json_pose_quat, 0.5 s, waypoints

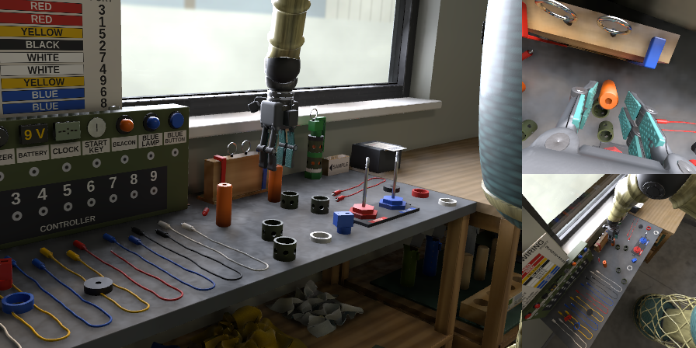R 762 -399 104, 0 0 -100, -21 -98 0, 48. Base. Camera 5 784 423, 54 -80 -24, -82 -57 5
{"arm": {"position": [0.762, -0.399, 0.104], "rotation": [0.000, 0.995, -0.105, 0.002], "gripper": 0.048}, "base": [0.000, 0.000, 0.000]}

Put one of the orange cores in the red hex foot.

{"arm": {"position": [0.762, -0.399, 0.080], "rotation": [0.001, 0.994, -0.105, 0.005]}}
